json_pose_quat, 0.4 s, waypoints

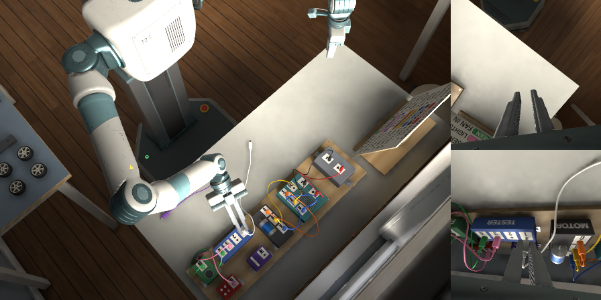R 647 -180 74, 69 -19 -70, 26 96 0, 12. L 425 474 212, 0 0 -100, -71 71 0, 21. Base. Camera 937 -374 1589, -33 21 -92, 68 73 -7
{"right": {"position": [0.647, -0.180, 0.074], "rotation": [0.386, 0.121, 0.913, -0.053], "gripper": 0.012}, "left": {"position": [0.425, 0.474, 0.212], "rotation": [0.001, 0.382, -0.924, 0.002], "gripper": 0.021}, "base": [0.000, 0.000, 0.000]}

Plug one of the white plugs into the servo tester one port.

{"right": {"position": [0.647, -0.181, 0.060], "rotation": [0.385, 0.121, 0.913, -0.051], "gripper": 0.000}, "left": {"position": [0.426, 0.474, 0.212]}}
